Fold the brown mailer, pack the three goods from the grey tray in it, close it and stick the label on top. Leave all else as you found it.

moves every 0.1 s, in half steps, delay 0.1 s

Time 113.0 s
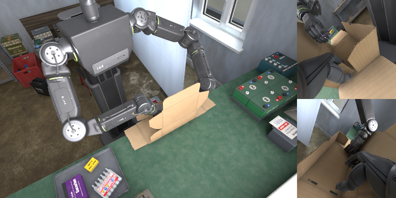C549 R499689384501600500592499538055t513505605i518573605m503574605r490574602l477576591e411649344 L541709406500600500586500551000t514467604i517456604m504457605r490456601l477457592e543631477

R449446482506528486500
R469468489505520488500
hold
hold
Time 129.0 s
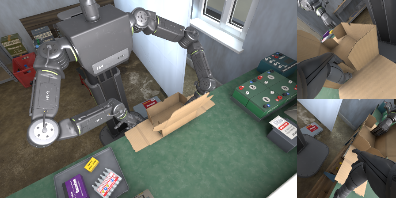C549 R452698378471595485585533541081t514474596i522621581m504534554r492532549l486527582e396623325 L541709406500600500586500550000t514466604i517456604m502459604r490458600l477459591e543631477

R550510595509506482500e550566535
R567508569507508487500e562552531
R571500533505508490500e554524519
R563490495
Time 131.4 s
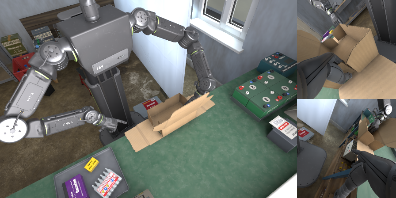C549 R428708377486599496595515528081t514474596i522621581m504534554r492532549l486527582e362623333 L541709406500600500586500550000t514466604i517456604m502459604r490458600l477459591e543631477

R465512473
R488506489500502500500
hold
R503500501
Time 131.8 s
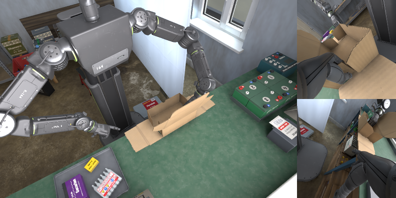C549 R420711371485599496596515524081t514474595i522621581m504534554r492532549l486527582e355619335 L541709406500600500586500551000t514466604i517457604m502459604r490458600l477459591e543631477

hold
R508510491
R518530471500496500500
R532540463
R543534470500496500500
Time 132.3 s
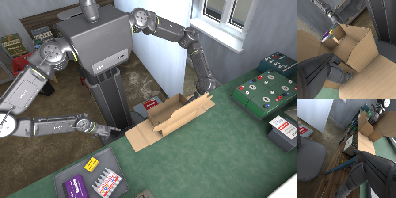C549 R421713370486599496596515524081t514474596i522621581m504534554r492532549l486527582e356619335 L541709406500600500586500551000t514466604i517456604m502459604r490458600l477459591e543631477

R548520485
R549508497e549514483
R544494501r499501502e541506483
R532470503r499501503e523490487
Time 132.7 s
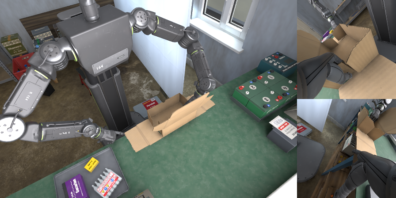C549 R429717366486599496595515526081t514474595i522621581m504534554r492531548l489523578e364623332 L541709406500600499586500550000t514466604i517457604m502459604r490458600l477459591e543631477

R526448502501498502500r499502505
R516434505r500500501l499500500
R523430499500498500500i501501497r500500499
R538426488501498497500i501502496
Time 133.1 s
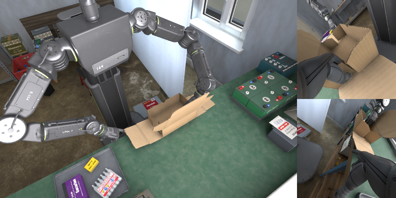C549 R433710366485599496595515526081t514474596i522620582m504534554r491533552l486526581e367619329 L541709406500600500586500550000t514466604i517456604m502459604r490458600l477459591e543631477

R554426479503496495500
R565428480504490492500i500502498r500499499
R572432482503484491500i498499502
R577436487503480489500i497496505
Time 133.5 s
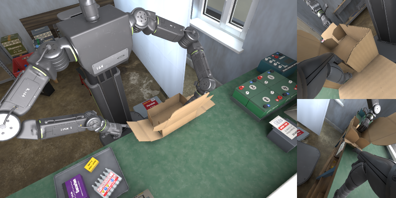C549 R442696364488599496595512529081t514474596i523622579m504534554r491532550l486526581e369612326 L541709406500600500586500550000t514466604i517457604m502459604r490458600l477459591e543631477

R582444494505478488500i497496505e570458476
R587452504505478490500i498496505e581462477
R591460516505480490500i500497503e589472483
R593466524503482491500i501502499e593478488
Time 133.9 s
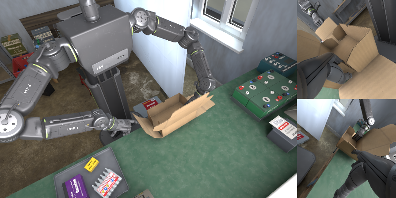C549 R456686362496600498591505542081t514474595i521616586m504534554r491531549l486526581e381605322 L541709406500600500586500550000t514466604i517457604m502459604r490458600l477459591e543631477

R589476531504488492500i503507492
R583488539i504510488
R576504543499498503500i503504494
R575516546495500510500i502504494
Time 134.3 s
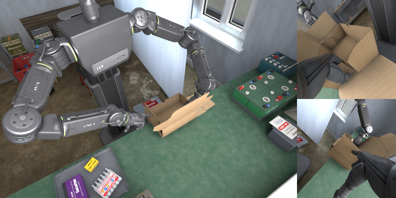C549 R472681367500600500587500550081t514474596i523619583m504534554r491531549l486526581e397603320 L541709406500600500586500550000t514466604i517456604m502459604r490458600l477459591e543631477

R567532542488500516500i500504494
R558550539486500521500i498504494
R542548529487500519500i496504494
R524532516i496504494
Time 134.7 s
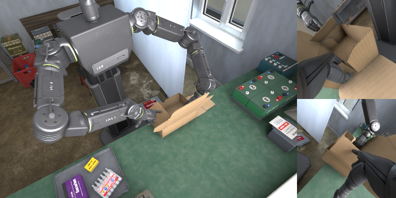C549 R484686375491599495586511550081t514474596i524622580m504534554r491531549l486526581e416607324 L541709406500600500586500550000t514466604i517456604m502459604r490458600l477459591e543631477

Ri497504494
R500504500499500503500i499504494
Ri502504494
Ri505503495
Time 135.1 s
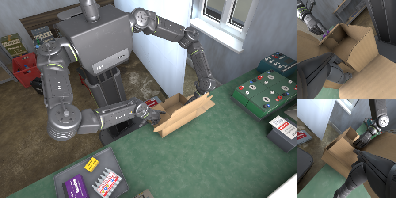C549 R487690377486599492585517549081t514474595i520625575m504534554r491531549l486526581e422609327 L541709406500600500586500550000t514466604i517456604m502459604r490458600l477459591e543631477

Ri507500499
Ri507496505
Ri505491512
R503502503501500497500t498521509i494462531m500507531r500503530l491534513
